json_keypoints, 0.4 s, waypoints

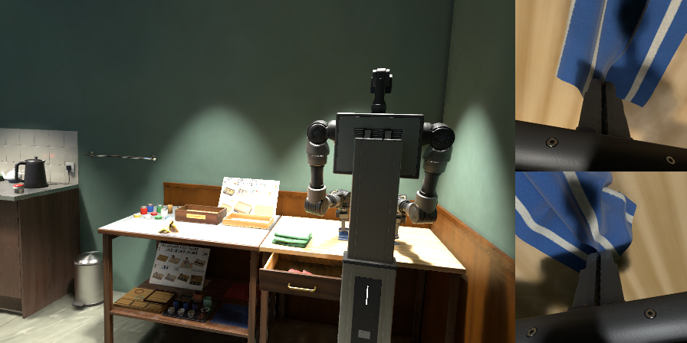R 520 -161 860, 26 -1 -96, 94 -21 26, 2. L 500 137 861, 27 -3 -96, -96 -12 -26, 3. Base. Camera -1644 58 1423, 95 28 -12, 28 -96 3
{"right": {"points": [488.4, -158.9, 975.9, 509.4, -158.2, 857.3, 530.5, -162.9, 863.1]}, "left": {"points": [467.8, 140.2, 976.6, 488.9, 135.2, 858.0, 510.5, 137.9, 863.9]}, "base": [0.0, 0.0, 0.000]}

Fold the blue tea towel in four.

{"right": {"points": [484.7, -160.0, 978.0, 501.3, -159.2, 858.6, 523.3, -164.1, 863.9]}, "left": {"points": [464.6, 138.9, 978.8, 480.6, 134.8, 859.4, 503.2, 137.5, 864.6]}}
